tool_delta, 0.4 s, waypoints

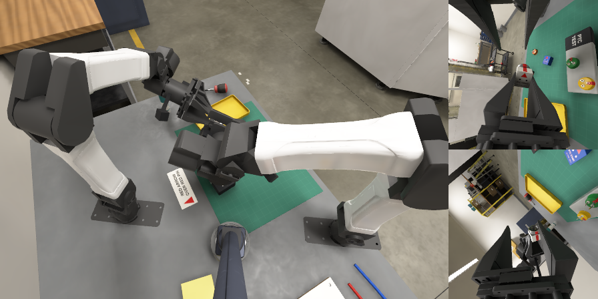R 35 450 332, 0 44 90, -42 82 -39, 54. L -35 461 379, 89 40 -23, -44 88 -17, 27. Camera 631, 0 85 53, 100 0 0

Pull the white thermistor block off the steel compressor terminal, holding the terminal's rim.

R482517510517492491501 L500500500500500500495
